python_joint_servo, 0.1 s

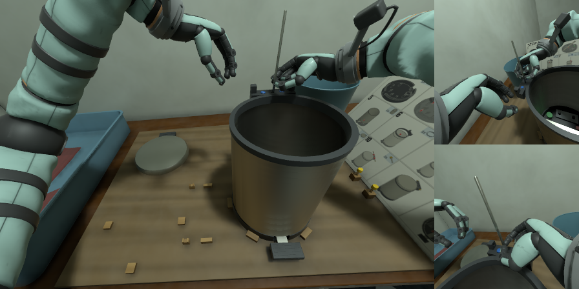R joints 106 59 -62 91 123 -44 71, 606 12 1088, -24 83 -50, 96 27 0, 0, tips 15 31 91, 16 44 92, 6 38 52. L joints 100 60 -30 98 120 -103 80, 559 101 1124, -5 -39 -92, -93 36 -10, 15, tips 13 -26 105, 20 -54 105, 5 -54 105. Torso joints 123. Base. Camera 241 24 1233, 72 24 -65, 25 -96 -8
right.servo_j([1.847, 1.035, -1.081, 1.589, 2.139, -0.774, 1.235])
right.gripper.move(0.000)
right.move_thumb(0.015, 0.031, 0.091)
right.move_index(0.016, 0.044, 0.092)
right.move_middle(0.006, 0.038, 0.052)
left.servo_j([1.738, 1.045, -0.520, 1.717, 2.093, -1.803, 1.389])
left.gripper.move(0.015)
left.move_thumb(0.013, -0.026, 0.105)
left.move_index(0.020, -0.054, 0.105)
left.move_middle(0.005, -0.054, 0.105)
torso.move(0.123)
base.move(0.000, 0.000, 0.000)

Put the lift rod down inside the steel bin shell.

right.servo_j([1.845, 1.035, -1.079, 1.586, 2.143, -0.777, 1.231])
right.move_thumb(0.015, 0.036, 0.089)
right.move_index(0.017, 0.039, 0.089)
left.servo_j([1.661, 1.015, -0.466, 1.630, 2.197, -1.785, 1.220])
left.move_thumb(0.013, -0.025, 0.105)
left.move_index(0.020, -0.053, 0.105)
